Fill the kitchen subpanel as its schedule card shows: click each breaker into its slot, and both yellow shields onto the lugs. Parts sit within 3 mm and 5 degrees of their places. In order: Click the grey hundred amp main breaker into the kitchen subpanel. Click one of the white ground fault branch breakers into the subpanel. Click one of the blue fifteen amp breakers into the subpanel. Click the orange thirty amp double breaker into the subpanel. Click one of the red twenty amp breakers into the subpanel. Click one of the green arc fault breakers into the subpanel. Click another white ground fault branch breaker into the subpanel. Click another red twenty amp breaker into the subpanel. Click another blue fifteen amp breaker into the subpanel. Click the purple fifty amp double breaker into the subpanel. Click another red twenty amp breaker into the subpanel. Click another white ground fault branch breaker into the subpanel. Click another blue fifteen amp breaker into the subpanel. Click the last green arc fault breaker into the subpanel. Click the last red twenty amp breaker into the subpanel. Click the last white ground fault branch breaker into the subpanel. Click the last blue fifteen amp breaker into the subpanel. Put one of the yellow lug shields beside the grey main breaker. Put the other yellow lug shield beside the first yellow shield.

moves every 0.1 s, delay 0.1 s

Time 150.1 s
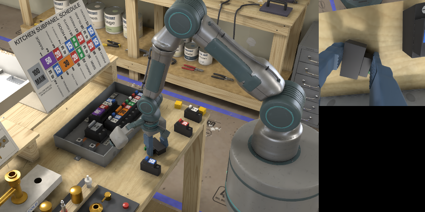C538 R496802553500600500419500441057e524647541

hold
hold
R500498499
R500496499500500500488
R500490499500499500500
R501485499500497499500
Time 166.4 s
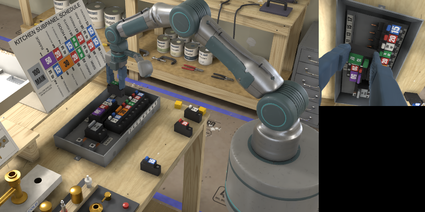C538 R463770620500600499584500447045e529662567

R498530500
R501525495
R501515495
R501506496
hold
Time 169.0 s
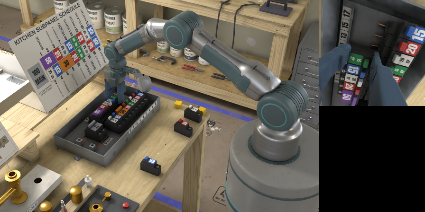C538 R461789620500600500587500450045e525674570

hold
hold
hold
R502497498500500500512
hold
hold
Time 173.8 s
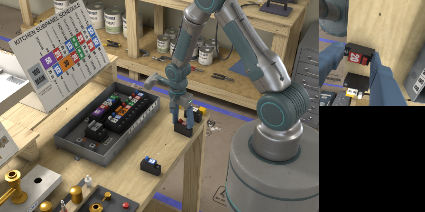C538 R522792587500600500418500557057e547639562

R501501498
hold
R500499499500500500485
hold
R501499499
hold
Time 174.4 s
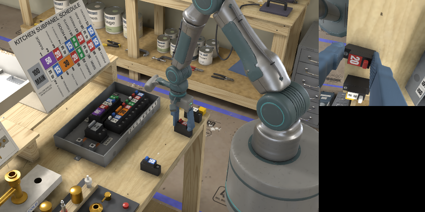C538 R523793586500600500418500557057e546640563

hold
hold
R501499499500500500496
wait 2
R500492499
R499484500500499500500
R496472502500496500500
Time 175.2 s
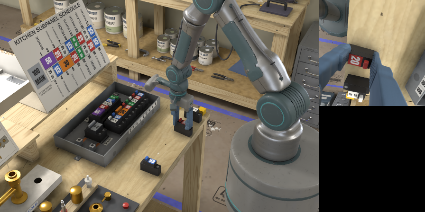C538 R523792587500600500418500557045e547639563

R493464505500492500500
R487461509500483500500
R482465512500472500500
R476471516500460500500
R473476518500452500500
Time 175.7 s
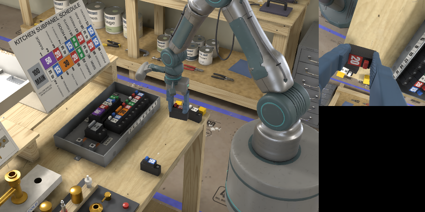C538 R517775591500600500404500529045e553631556

R471482520500448500500
R471486520500448500500
R471491521500448500500
R471493521500447501500
R471495521500447501500
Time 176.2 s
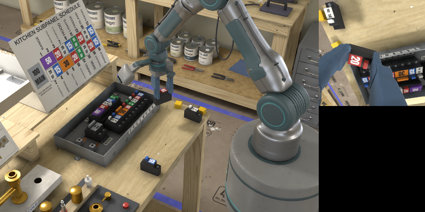C538 R501768602500600500419500442045e550633557

R470496521501447500500
R470498520501447500500
R470499520501447500500
R470498521501447500500
R470498521501447500500
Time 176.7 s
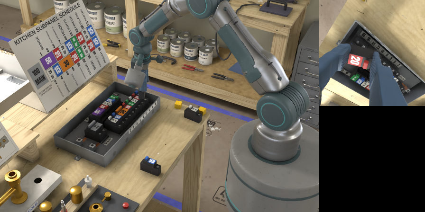C538 R486768613500600500500500400045e542643563

R470498521501448500500
R471499520501451500500
R475500518501457500500
R479503515501464500500
R481511513501475501500
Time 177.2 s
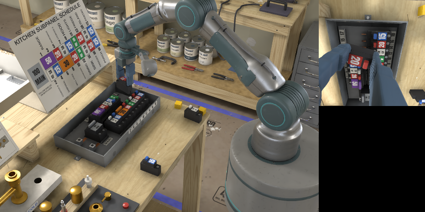C538 R471768624500600499575499434045e534656568

R483520510501486501490
R488529505501494500500
R494531499
R499526496
R501516496500500501500
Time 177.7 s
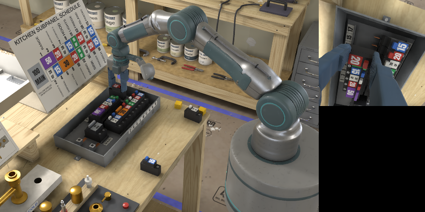C538 R465781628501600500586500450045e529671572

R501506497
hold
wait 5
R500498498
hold
hold
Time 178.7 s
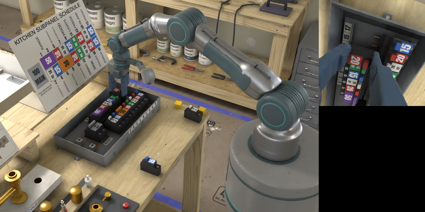C538 R465784627500600500586500450045e528673572

hold
R500501497
R500504495
R500507496
R500507498
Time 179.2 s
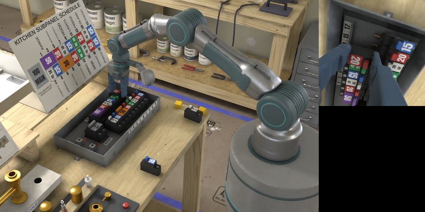C538 R464786626500600500586500450045e527673572

R501508499
R501509499
R501510498
R500512499
R500512499
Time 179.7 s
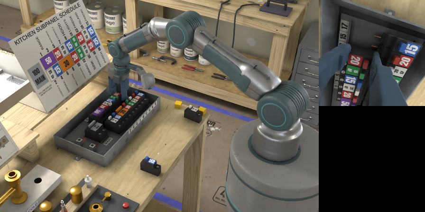C538 R465789626500600500586500450045e527676573

R500515499
R500514499
R500511498
R500504498
R500497498
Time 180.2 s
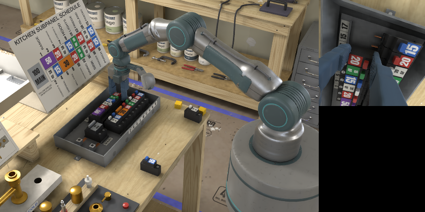C538 R465789626499600500587500450045e526677573

R500496498
hold
hold
R502497498
hold
hold
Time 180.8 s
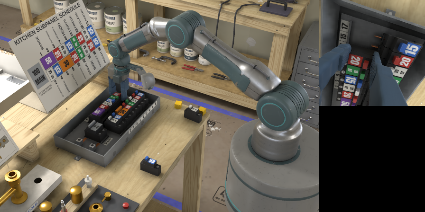C538 R465789626500600500587500450045e527675573

hold
R501498498
hold
hold
hold
R501498498500500500512
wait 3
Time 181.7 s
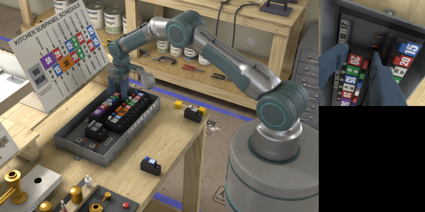C538 R465789626500600500587500450057e527675573

R501498499
R501497499
R501493499
R501487498
R502481498500501500500
R505477497500503500500
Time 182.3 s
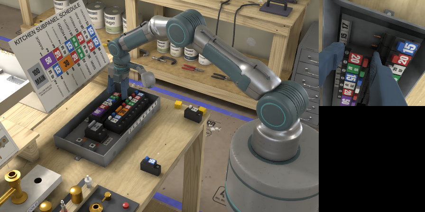C538 R465787626500600500586500450057e527673572

R510478497500508500500
R518485495500520500500
R525492494500532500500
R532496492500544500500
R536497492500552500500
